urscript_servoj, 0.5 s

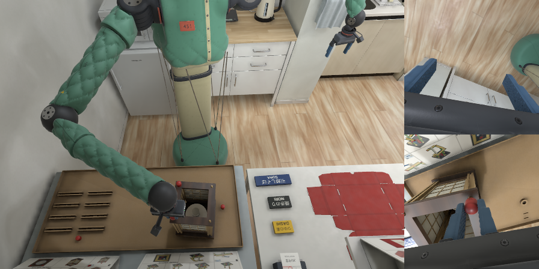R joints 65 44 -74 91 72 -89 -117, 834 -269 295, 0 -1 -100, -32 -95 1, 20. L joints 26 127 -91 114 115 -28 -29, 149 848 316, 0 0 -100, 0 -100 0, 110. Torso joints 945. Base. Camera 1086 -187 1146, -56 11 -82, 24 97 -3
servoj([1.1311, 0.7758, -1.2830, 1.5956, 1.2548, -1.5470, -2.0343]) # right
rq_move(208) # right
servoj([0.4495, 2.2169, -1.5856, 1.9907, 2.0131, -0.4846, -0.5020]) # left
rq_move(0) # left
set_torso([0.945])
set_base([0.000, 0.000, 0.0000])

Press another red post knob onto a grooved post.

servoj([1.1240, 0.7725, -1.2826, 1.5890, 1.2577, -1.5413, -2.0379]) # right
rq_move(254) # right
set_base([0.000, 0.000, -0.0004])
